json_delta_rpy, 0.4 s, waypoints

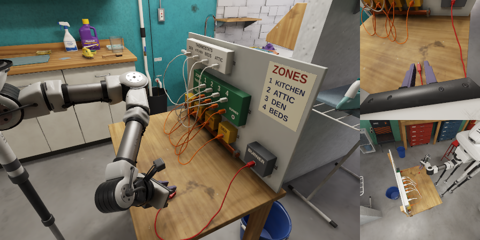R 627 -224 87, 68 38 -63, 49 -87 1, 22. Base. Camera 494 -615 585, 34 78 -52, 91 -40 0

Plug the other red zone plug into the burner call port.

{"arm": {"position": {"x": -5.9, "y": 4.8, "z": -25.1}, "rotation": {"roll": 0.6, "pitch": 0.3, "yaw": 1.5}}}
